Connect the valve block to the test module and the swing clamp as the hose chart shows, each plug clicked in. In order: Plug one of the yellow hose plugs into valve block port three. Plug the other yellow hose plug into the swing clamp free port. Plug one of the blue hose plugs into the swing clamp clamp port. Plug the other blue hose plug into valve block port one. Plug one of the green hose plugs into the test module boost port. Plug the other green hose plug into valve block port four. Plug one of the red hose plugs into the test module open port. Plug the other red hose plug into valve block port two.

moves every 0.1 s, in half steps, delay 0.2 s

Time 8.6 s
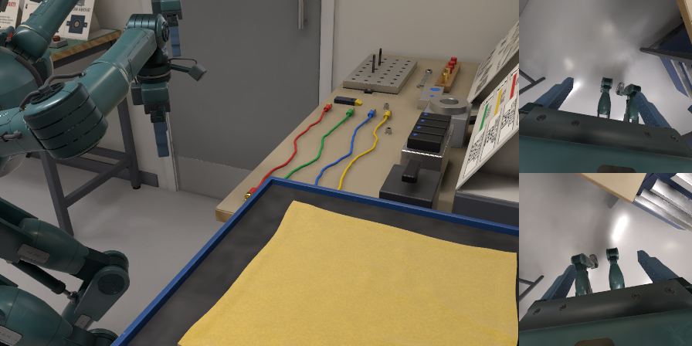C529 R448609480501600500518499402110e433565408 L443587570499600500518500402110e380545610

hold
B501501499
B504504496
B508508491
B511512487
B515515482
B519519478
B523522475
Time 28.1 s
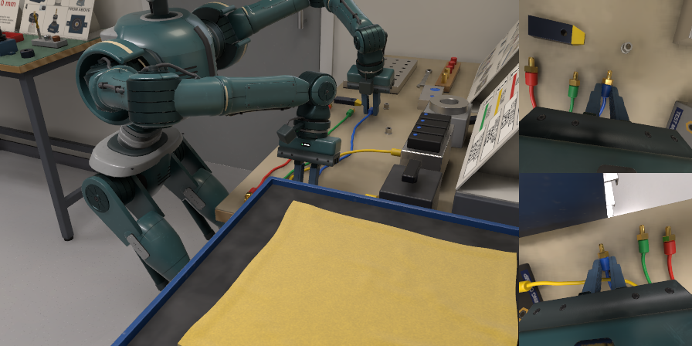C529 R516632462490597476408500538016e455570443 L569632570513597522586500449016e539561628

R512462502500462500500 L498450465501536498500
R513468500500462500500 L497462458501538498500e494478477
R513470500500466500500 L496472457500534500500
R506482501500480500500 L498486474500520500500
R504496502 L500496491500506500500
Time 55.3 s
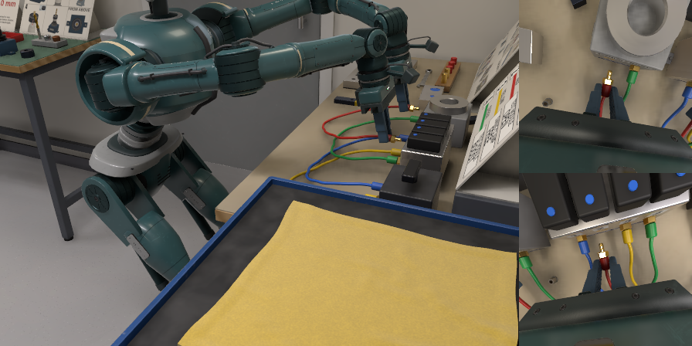C529 R566627509522597489455500411016e488574480 L587628551522597489457500410016e542567625

hold
hold
R504498488 L510498503499500502500
R506496480498500499500 L518496505499502502500
R510498481 L520498501
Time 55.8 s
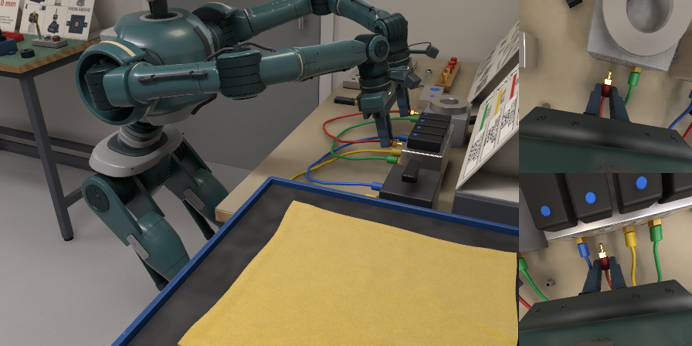C529 R567628508522597489456500410016e489575480 L588629551523597489456500410016e542568624

R514498487 L518500496
R516500491 L517500493
R515500492 L517498493
R516498491 L517498493
R520500488 L521500491
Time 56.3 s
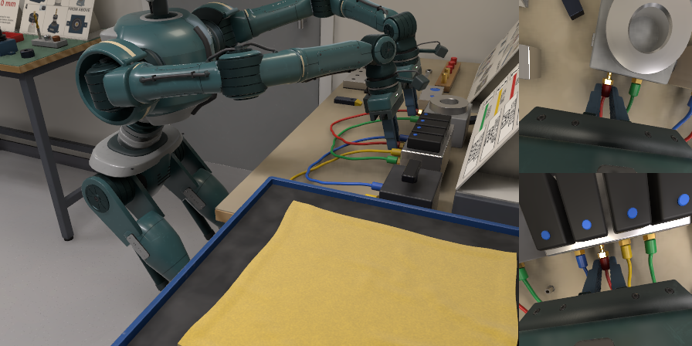C529 R570628505522597489456499410016e489576481 L592628550521597489455500411016e543569622

R523500487 L522500489
R523500487 L523500490
R523500487 L523500490
hold
hold
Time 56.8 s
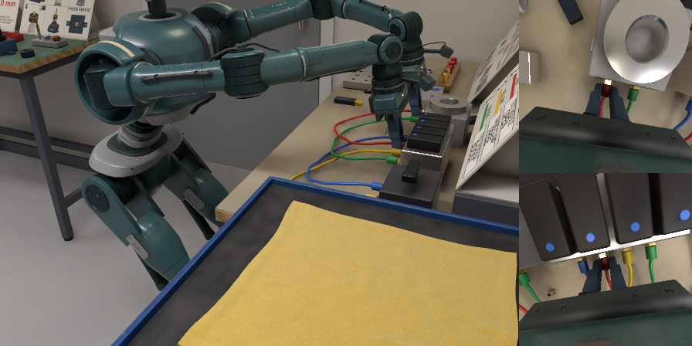C529 R572628503520597489456499410016e491577485 L594628549520597490455500411016e543570618

R507500495 L509500496
R502500496498500495515 L503500499497500496516
R501500498500500496500
hold
hold
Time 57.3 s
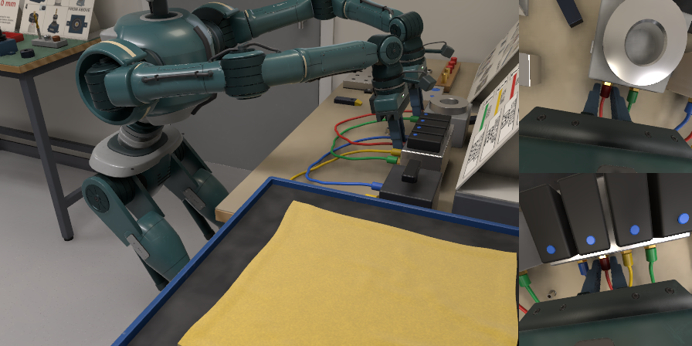C529 R573628503522597489456500410027e490576483 L595628549521597489455500411029e543570619

R500496500 L499498502
R500482500 L500482500
R499464502 L497464501
R491442504 L489442503e491470504
R480428508500500500540 L481428510500500500540e487462511
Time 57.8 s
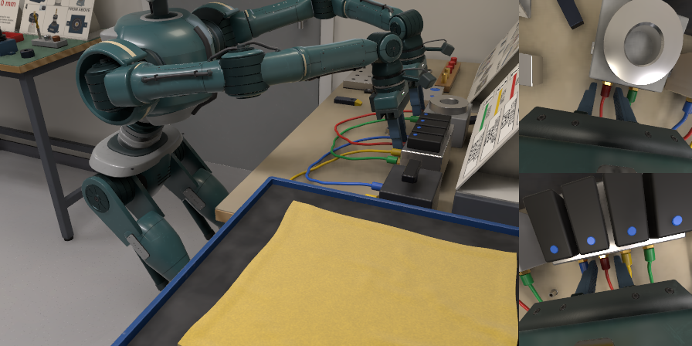C529 R573624503523597489456500410031e490574483 L595625549522597489455500411032e543568620

R464424517500500500540 L464422517500500500540e483462527
R448428527500500500540 L448426525500500500540e481464540
R442434528500500500540 L442432528500500500540
R446440526499500502540 L446440526500500500540
R457456521501500503540 L458456519500500500540
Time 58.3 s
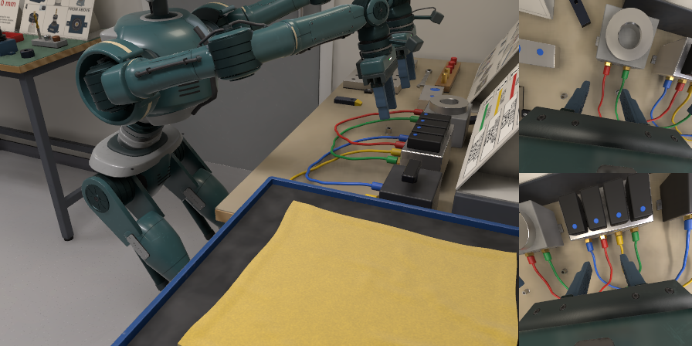C529 R562605508524596489456500410061e485563479 L584605554522597489455500411065e538559628

R472470515501500503540 L473470513502500501537
R487486507 L487484507
hold
R500500500
hold
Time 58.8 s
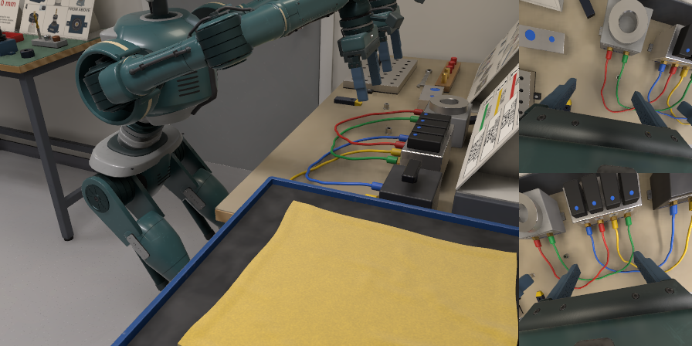C529 R556598511523597489456500410106e482559477 L578598557522597489455501411110e536556632

hold
hold
hold
hold
hold
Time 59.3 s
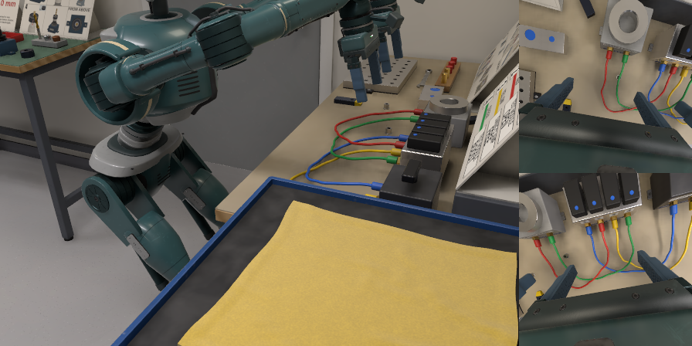C529 R556598511522597489456500410110e482559477 L578598557522597490455501411110e536556632

hold
hold
hold
hold
hold
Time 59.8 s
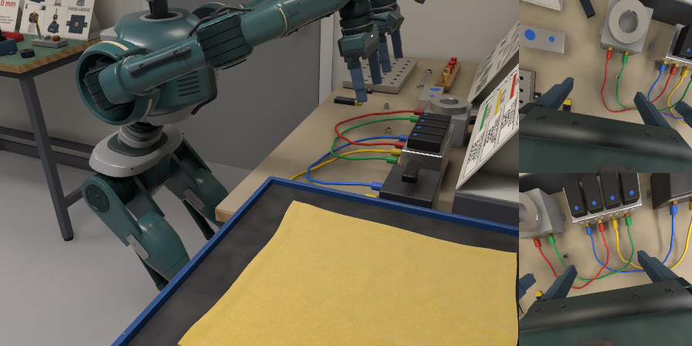C529 R556598511522597489456500410110e482559477 L578598557522597490455501411110e536556632

done
